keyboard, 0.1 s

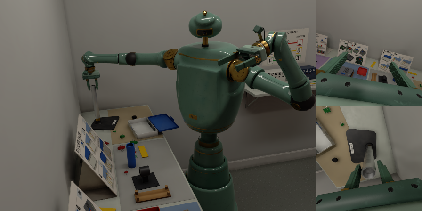R -474 588 1885, 2 100 0, -100 2 -9, 42. L 248 255 1031, -90 29 -33, -33 5 94, 110. Base. Camera 1658, -2 36 93, 100 5 0

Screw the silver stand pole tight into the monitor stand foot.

R> q11
